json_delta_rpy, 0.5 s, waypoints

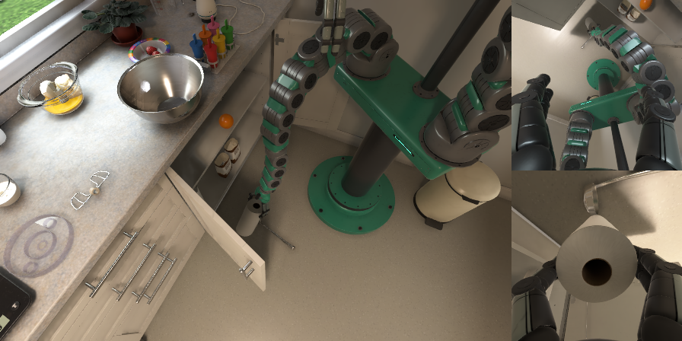R 625 -82 101, 43 11 -90, -23 97 1, 88, tips 0 -54 146, 12 51 147, -12 52 147. L 434 -49 1047, 0 0 -100, -40 -92 0, 126, tips 0 75 145, 12 -74 147, -12 -74 147. Camera 804 401 1395, -19 -46 -87, -90 43 -4

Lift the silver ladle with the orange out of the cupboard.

{"right": {"position": {"x": -22.8, "y": -4.7, "z": -3.6}, "rotation": {"roll": -0.4, "pitch": 1.2, "yaw": 0.0}, "grip": 0.58, "thumb": {"thumb_x": 0.0, "thumb_y": 15.6, "thumb_z": 0.3}, "index": {"index_x": 0.0, "index_y": -13.0, "index_z": 0.5}, "middle": {"middle_x": 0.0, "middle_y": -10.8, "middle_z": 0.3}}, "left": {"position": {"x": 0.0, "y": -0.2, "z": 0.0}}}
